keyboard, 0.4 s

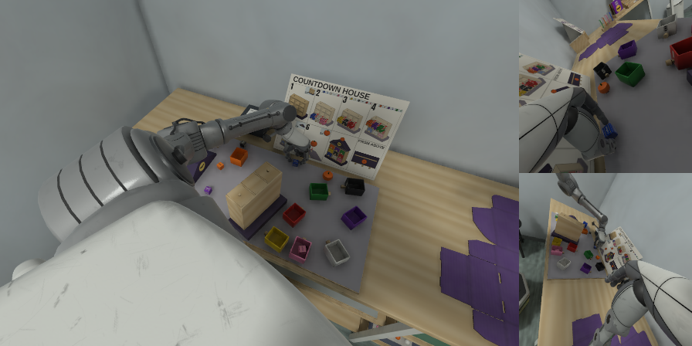R 519 430 101, 0 100 0, -40 0 91, 104, tips 9 -10 133, 25 112 135, 6 113 135, -11 113 131. L 141 728 613, 0 100 0, -96 0 28, 16, tips 15 -28 134, 16 -74 135, 7 -46 80, -11 -43 71. Base. Head 51 53. Camera 761, 0 80 60, 100 0 0

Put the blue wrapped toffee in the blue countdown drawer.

L> f1 x8 thumb 0 -3 0 index 0 4 0
